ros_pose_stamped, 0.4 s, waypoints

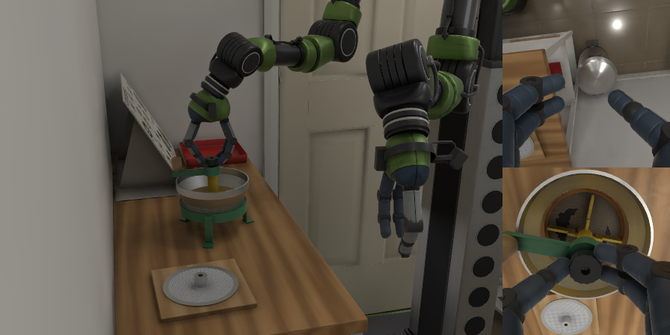R 586 99 172, -2 0 -100, -100 -5 2, 21, tips 0 -22 144, 12 15 145, -12 17 146. L 388 610 208, 0 0 -100, 17 98 0, 39, tips 0 29 146, 12 -28 147, -12 -27 147. Base. Camera 737 1267 569, -19 -92 -34, -98 20 -1
right_pose: {position: {x: 0.5856, y: 0.0993, z: 0.1724}, orientation: {x: 0.724, y: -0.690, z: -0.005, w: 0.008}}
right_gripper: {position: 0.0210}
right_thumb: {thumb_x: 0.0000, thumb_y: -0.0218, thumb_z: 0.1444}
right_index: {index_x: 0.0115, index_y: 0.0153, index_z: 0.1450}
right_middle: {middle_x: -0.0115, middle_y: 0.0173, middle_z: 0.1456}
left_pose: {position: {x: 0.3878, y: 0.6097, z: 0.2078}, orientation: {x: 0.087, y: 0.996, z: 0.000, w: 0.002}}
left_gripper: {position: 0.0394}
left_thumb: {thumb_x: 0.0000, thumb_y: 0.0290, thumb_z: 0.1456}
left_index: {index_x: 0.0115, index_y: -0.0276, index_z: 0.1466}
left_middle: {middle_x: -0.0115, middle_y: -0.0273, middle_z: 0.1467}
base: {forward: 0.0000, left: 0.0000, turn_left: 0.000}

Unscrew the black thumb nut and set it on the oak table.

right_pose: {position: {x: 0.5846, y: 0.0994, z: 0.1734}, orientation: {x: 0.654, y: -0.757, z: -0.005, w: 0.000}}
right_gripper: {position: 0.0277}
right_thumb: {thumb_x: 0.0000, thumb_y: -0.0242, thumb_z: 0.1446}
right_index: {index_x: 0.0115, index_y: 0.0198, index_z: 0.1453}
right_middle: {middle_x: -0.0115, middle_y: 0.0219, middle_z: 0.1460}
left_pose: {position: {x: 0.3872, y: 0.6095, z: 0.2081}, orientation: {x: 0.087, y: 0.996, z: 0.000, w: 0.002}}
left_gripper: {position: 0.0400}
left_thumb: {thumb_x: 0.0000, thumb_y: 0.0293, thumb_z: 0.1459}
left_index: {index_x: 0.0115, index_y: -0.0277, index_z: 0.1468}
left_middle: {middle_x: -0.0115, middle_y: -0.0277, middle_z: 0.1468}
base: {forward: -0.0001, left: 0.0002, turn_left: 0.000}
